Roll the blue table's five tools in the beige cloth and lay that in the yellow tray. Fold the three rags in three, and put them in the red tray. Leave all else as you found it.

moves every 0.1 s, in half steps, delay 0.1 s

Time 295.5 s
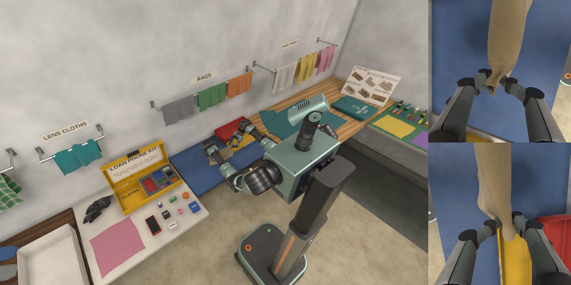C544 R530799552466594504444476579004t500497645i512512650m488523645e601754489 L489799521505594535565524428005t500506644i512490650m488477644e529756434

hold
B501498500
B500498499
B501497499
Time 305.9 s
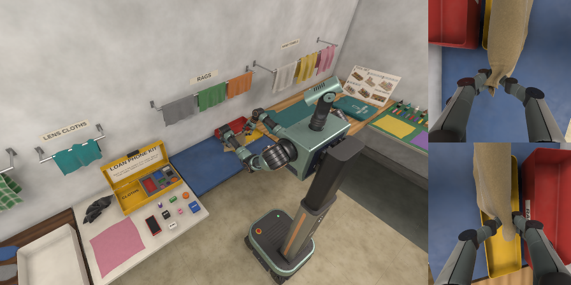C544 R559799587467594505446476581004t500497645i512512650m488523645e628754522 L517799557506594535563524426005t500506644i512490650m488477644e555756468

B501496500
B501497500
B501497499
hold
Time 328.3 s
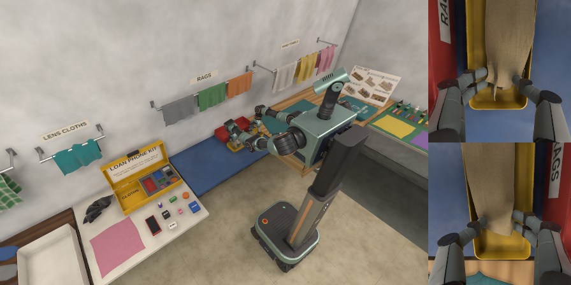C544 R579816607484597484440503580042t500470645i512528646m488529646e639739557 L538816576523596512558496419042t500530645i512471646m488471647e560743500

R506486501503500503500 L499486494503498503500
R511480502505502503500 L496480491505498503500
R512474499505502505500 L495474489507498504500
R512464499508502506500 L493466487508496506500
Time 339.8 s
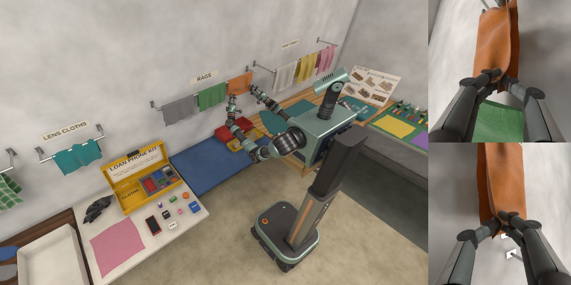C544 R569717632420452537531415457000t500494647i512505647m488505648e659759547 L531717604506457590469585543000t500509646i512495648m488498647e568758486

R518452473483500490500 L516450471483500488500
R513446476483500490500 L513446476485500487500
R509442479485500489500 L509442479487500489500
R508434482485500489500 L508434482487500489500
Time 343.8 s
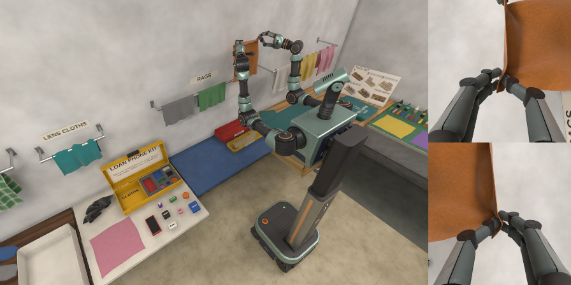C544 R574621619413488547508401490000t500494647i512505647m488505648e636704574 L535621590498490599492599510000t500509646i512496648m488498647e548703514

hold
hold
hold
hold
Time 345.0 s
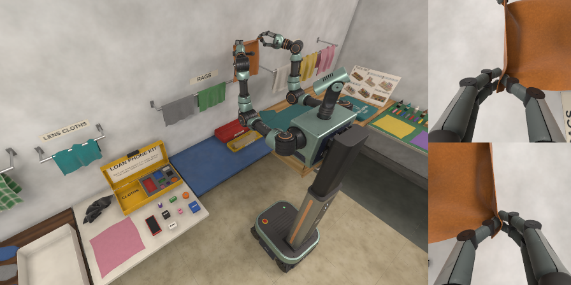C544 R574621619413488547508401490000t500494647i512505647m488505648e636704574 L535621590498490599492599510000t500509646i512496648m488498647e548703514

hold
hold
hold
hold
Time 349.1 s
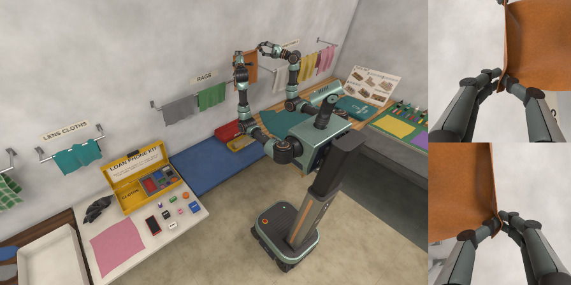C544 R574637619413488547508401490000t500494647i512505647m488505648e636720574 L535637590498490599492599510000t500509646i512496648m488498647e548718514

hold
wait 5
R501506498500500498500 L501506498500502498500
R501516498 L501516498
R499532496498500499500 L499532496498500499500
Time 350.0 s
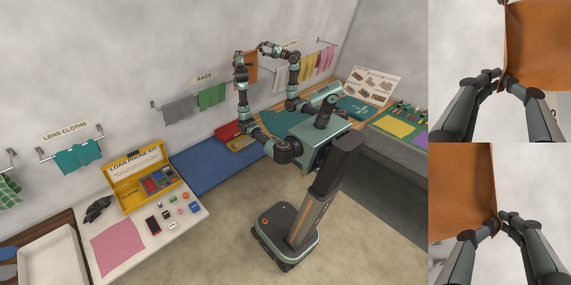C544 R574638619413489547507401490000t500494647i512505647m488505648e637721574 L535638590498490600493599510000t500509646i512496648m488498647e548720513

R499544496495500497500 L499546496497500497500
R499560496495500495500 L499560496495500495500
R499572496495500495500 L499572496495500495500
R497582497493500496500 L500580498493500496500
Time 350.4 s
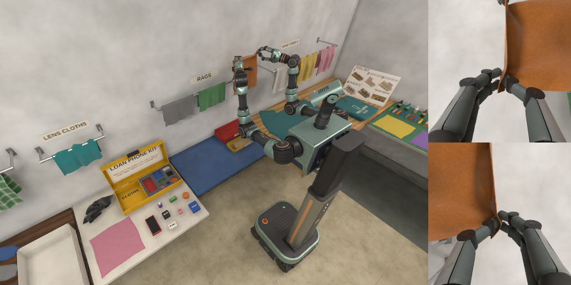C544 R573651619412493548504400494000t500494647i512505647m488505648e637730571 L535651590498494600496600506000t500509646i512496648m488498647e550730512

R497586497493500496500 L498586499493500496500
R497594497492500494500 L497594497492500494500
R497596497492500494500 L497596497492500494500
R497596497490500492500 L497598497490500494500
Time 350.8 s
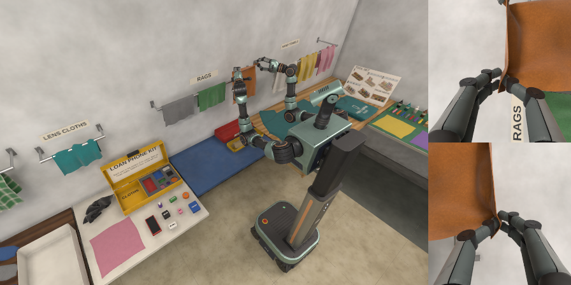C544 R572671618412499548500400499000t500494647i512505647m488505648e639745565 L534670590498499600500600501000t500509646i512496648m488498647e553744507

R498598499490500492500 L497598497490500494500
R498596499490500492500 L498596499490500494500
R498590499490500494500 L498590499490500494500
R498582499492500494500 L498584499490500494500
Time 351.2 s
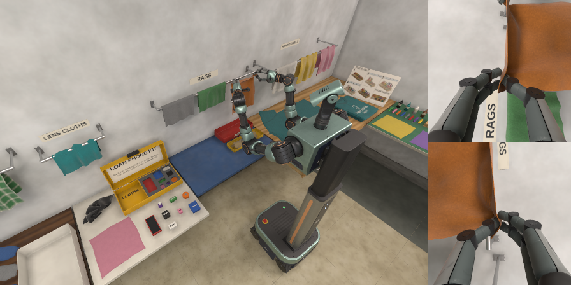C544 R572689618413506548496400506000t500494647i512505647m488505648e642756558 L533689590498505600504600495000t500509646i512496648m488498647e558756501

R496580499492500492500 L496580499490500492500
R494576501490500492500 L494576501490500492500
R493578504488500493500 L493578504490500492500
R492578508490500492500 L489578507490500492500
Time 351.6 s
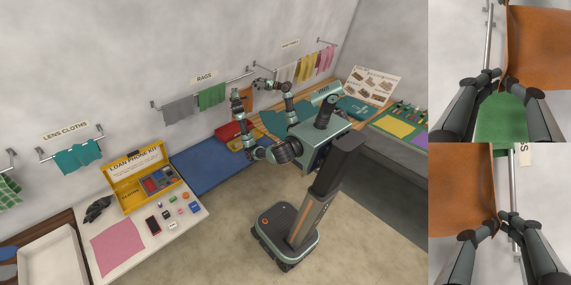C544 R570708619413515547490401513000t500494647i512505647m488505648e645764552 L531708591498513599510599487000t500509646i512496648m488498647e561764494

R490578509490500492500 L488580509488500493500
R488574511490500492500 L488576511488500493500
R487570513488500493500 L489570513490500492500
R487564513490500492500 L489564513490500492500
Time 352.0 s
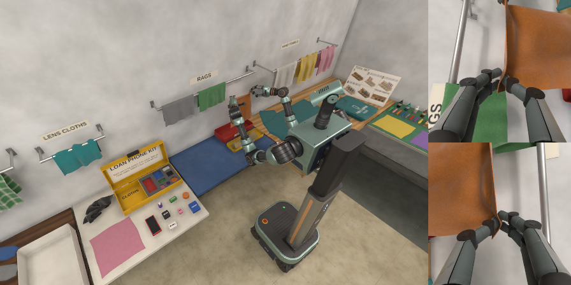C544 R567725622414524546485403521000t500494647i512505647m488505648e647768548 L529725593499521598516596479000t500509646i512496648m488498647e562768490

R487556515490500492500 L487556515490500494500
R487548515492500494500 L487548515492500494500
R486542520493500496500 L486542518492500494500
R485540522493500496500 L483538523493500496500
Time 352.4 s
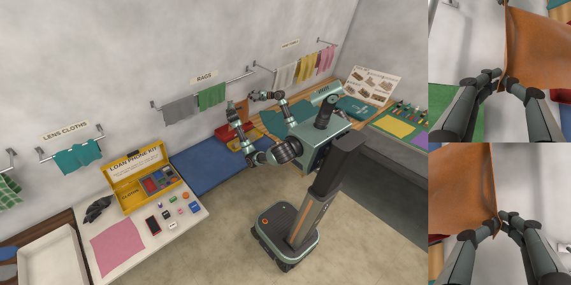C544 R564736626415531544480406527000t500494647i512505647m488505648e648768548 L526736597501527596521594473000t500509646i512496648m488498647e561769489

R483534525495500495500 L481534525495500497500
R481530525495500495500 L481530525495500497500
R481526523495500497500 L483526523495500497500
R484520520497500497500 L484520520497500497500
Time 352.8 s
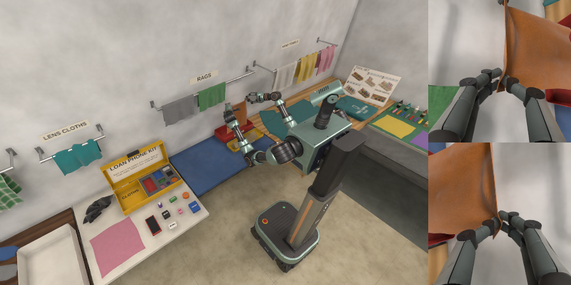C544 R560744631416535542477408531000t500494646i512505647m488505648e647766551 L521743603502531595523592469000t500509646i512496648m488498647e559767490

R488514519 L486514518498500499500
R488510517498500499500 L488508517498500499500
R487508515 L488508517
R488506517 L488508517
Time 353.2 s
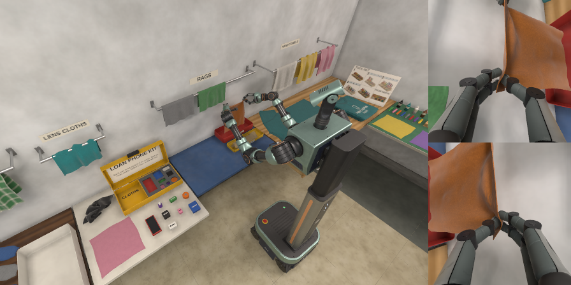C544 R557747635417537542476409533000t500494646i512505647m488505648e646763554 L518746607502533595524592468000t500509646i512496648m488498647e556764493

R488506517500500498500 L487508515498500499500
R488506517 L487506515
R489506515 L487506515
R491504514498500500500 L489506515
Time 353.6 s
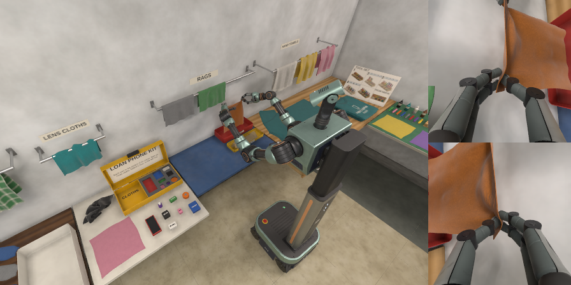C544 R554749639417538541475409533000t500494646i512505647m488505648e645760556 L516748610503534594525591467000t500509646i512496648m488498647e554761495

R491504513 L491502513500498500500
R493504512 L493504512
R492502510500500498500 L492502510
R494502510 L494500508500500498500
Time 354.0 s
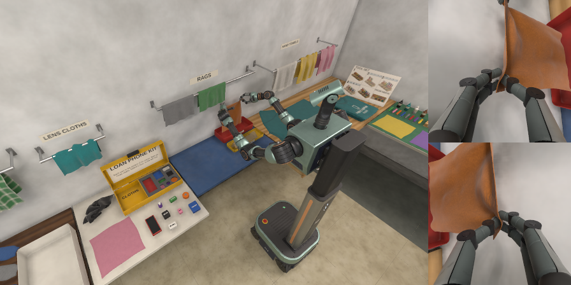C544 R552750642417538541475409534000t500494646i512505647m488505648e644757559 L513750614502534594525591467000t500509646i512496648m488498647e553758496

R495500505 L495502505
R497500503 L497500505
hold
R500498500
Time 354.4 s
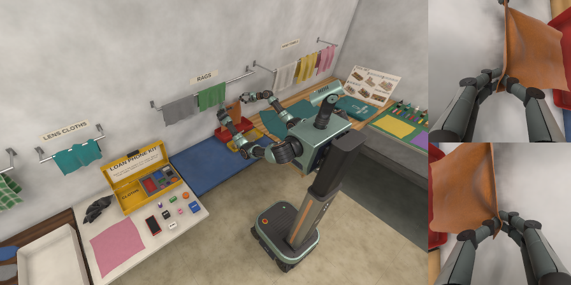C544 R551750644417539541474409534000t500494646i512505647m488505648e643756559 L512750616502534594526591467000t500509646i512496648m488498647e552757497

L501498498
hold
hold
hold
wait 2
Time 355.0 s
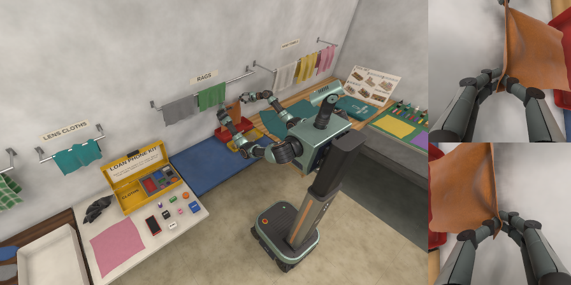C544 R551750644417539541474409534000t500494646i512505647m488505648e643756560 L512750616502534594526591467000t500509646i512496648m488498647e552757497

hold
R505502495 L503502495499502502500
R506508492498500500500 L506508492497502503500
R508516490 L510514489
R511518487 L511518487498500499500
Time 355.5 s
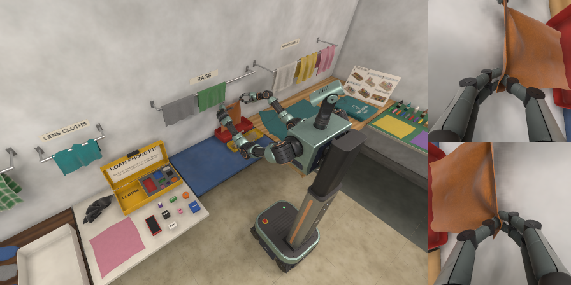C544 R552753643417539541475410535000t500494646i512505647m488505648e644757559 L513752614503536593524590465000t500509646i512496648m488498647e553758497

R513520485498500500500 L513520485
R514518482498500499500 L512520483498500499500
R515516478497500497500 L516516480497500497500
R517518475495500497500 L517518475495500497500
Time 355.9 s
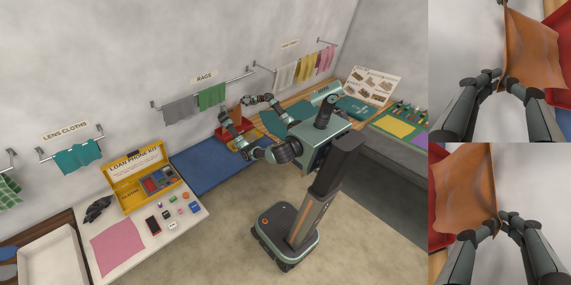C544 R554757640418541540474411536000t500494646i512505647m488505648e646762555 L515757611503537593526589463000t500509646i512496648m488498647e555762494

R517516475495500497500 L518518473495500497500
R519518475495500495500 L519518475495500497500
R519522475495500495500 L519520477495500495500
R519528475495500495500 L519526475495500495500
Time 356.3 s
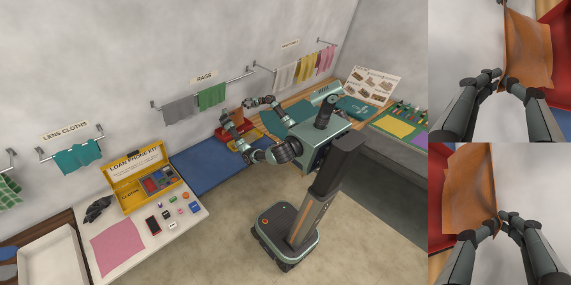C544 R558762635419544539471413540000t500494646i512505647m488505648e648766552 L519761606504541591528587460000t500509646i512496648m488498647e558766491

R519530475495500497500 L519532475495500495500
R519532475493500498500 L519534475495500495500
R519534475493500496500 L519534475493500496500
R517534477495500495500 L517534475493500498500
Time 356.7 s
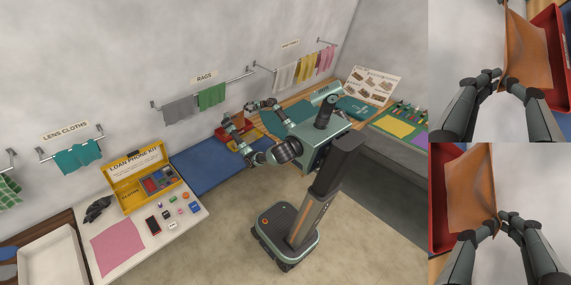C544 R561769630421548537469416544000t500494646i512505647m488505648e651770548 L523769601505544589532584456000t500509646i512496648m488498647e561771486

R515532478495500495500 L515530478495500497500
R512526483495500497500 L512526483497500497500
R509518487 L511520487497502497500
R508512490498500499500 L506510492
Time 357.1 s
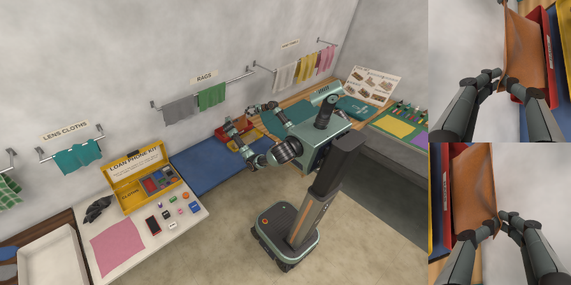C544 R564774626422551535467418546000t500494646i512505647m488505648e652773544 L525775598506547588533582454000t500509646i512496648m488498647e563773483

R505504495 L503504495498500500500
hold
hold
L501498498
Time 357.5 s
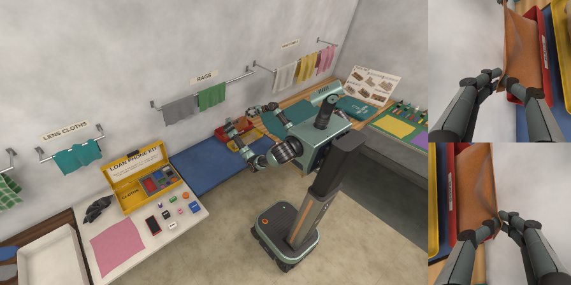C544 R564776626422552535467418547000t500494646i512505647m488505648e653773544 L525776597507548588533582453000t500509646i512496648m488498647e563774483

hold
hold
R501498498
hold
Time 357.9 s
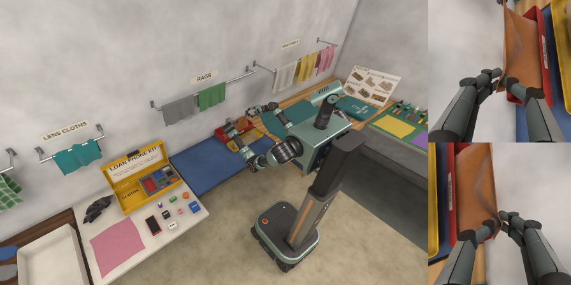C544 R564776626422552535466418547000t500494646i512505647m488505648e653773544 L525776597507548588533582453000t500509646i512496648m488498647e563774483

hold
hold
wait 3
R500502500502500500500 L500502500
R499508502502498500500 L499508502501498498500
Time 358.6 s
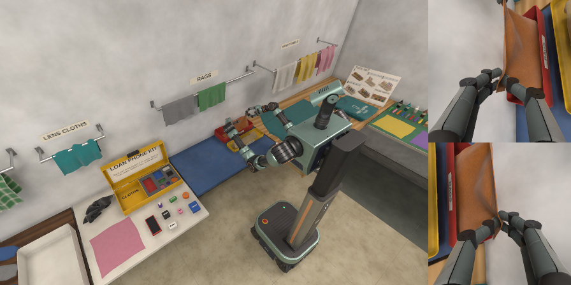C544 R564776626422552535466418546000t500494646i512505647m488505648e653773544 L525776597507548588533582453000t500509646i512496648m488498647e563774483

R495516505 L497516503
R494520508 L495520505
R492522510 L492524510
R489524515 L489524515
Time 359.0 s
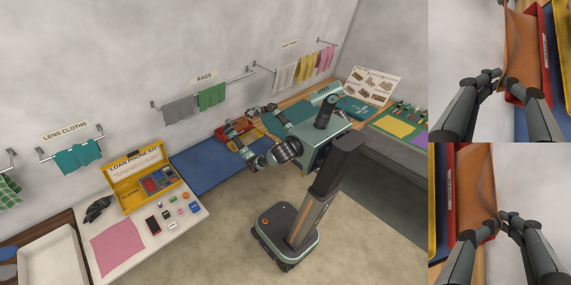C544 R563781628422552534466418546000t500494646i512505647m488505648e653773545 L524781599507547588535582454000t500509646i512496648m488498647e563773483

R485528522502500501500 L484528520502500501500
R481532525 L481530525
R481532525 L481532525
R482530527 L481532525500500502500
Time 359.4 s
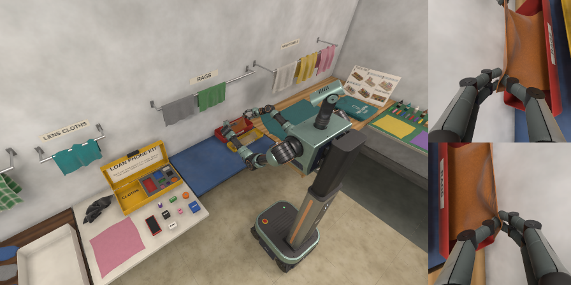C544 R559787633421551535466417545000t500494646i512505647m488505648e651770549 L520787604506546588534582455000t500509646i512496648m488498647e560770486

R483532525 L481532525
R485532522 L483530523
R484532520 L484532520
R484532520 L486534520
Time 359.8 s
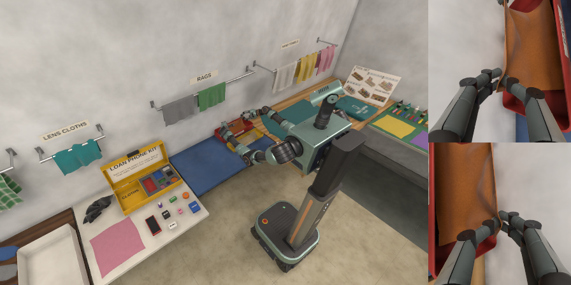C544 R555795638421551535466417545000t500494646i512505647m488505648e648765554 L516795610506546589533583455000t500509646i512496648m488498647e556765491

R484534520 L486534520500500498500
R488530517 L488530517
R491522513500500498500 L491522513498500500500
R496514507 L496514507498500500500
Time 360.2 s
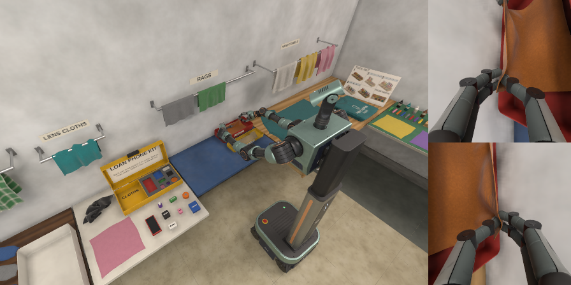C544 R551802643422552535466418545000t500494646i512505647m488505648e645758559 L513802614507547588534582454000t500509646i512496648m488498647e552757497

R498504500 L499504502
hold
hold
hold
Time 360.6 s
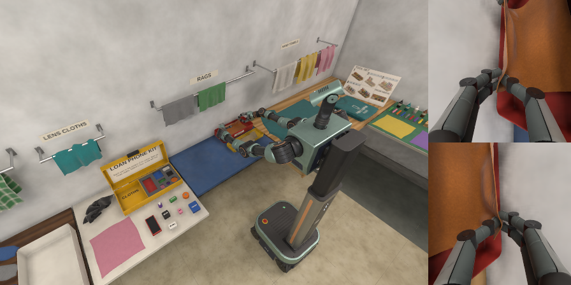C544 R551803643422552535466418545000t500494646i512505647m488505648e644756560 L513803615507547588534582454000t500509646i512496648m488498647e551755498

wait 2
L505496495
R505496495 L504494493
hold
R503496497
